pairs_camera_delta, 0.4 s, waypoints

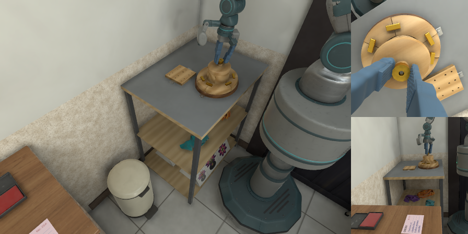R 201 -269 1000, -8 67 74, -99 0 -11, 27. Base. Camera 705, 0 -67 -75

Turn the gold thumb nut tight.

position x=+4 y=-9 z=+8 rotation rx=+0.5 ry=+35.0 rz=+38.8 grip=-10 | base forward=+0 left=+0 turn_left=+0.0
